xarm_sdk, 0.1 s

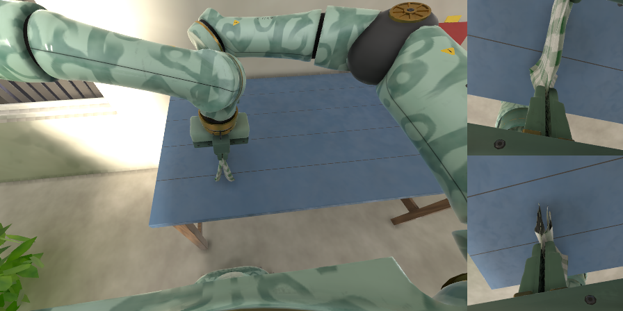R 527 -10 163, -11 1 -99, -1 -100 -1, 3. L 413 -11 163, 9 0 -100, -1 -100 0, 3. Base. Head -7 54. Camera 161 -9 509, 58 -7 -81, -12 -99 0
right.set_servo_cartesian([526.5, -10.2, 162.6, -179.7, 6.2, -0.3])
right.set_gripper_position(22)
left.set_servo_cartesian([413.0, -10.8, 162.9, 179.9, -5.2, -0.5])
left.set_gripper_position(20)
base.move(0.0, 0.0, 0.0)
head.move(-6.9, 54.3)

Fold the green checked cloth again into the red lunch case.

right.set_servo_cartesian([527.6, -10.2, 162.3, -179.7, 6.0, -0.3])
right.set_gripper_position(0)
left.set_servo_cartesian([412.3, -10.8, 162.0, 179.9, -5.0, -0.5])
left.set_gripper_position(0)
base.move(0.1, 0.1, 0.0)
head.move(-6.8, 54.2)
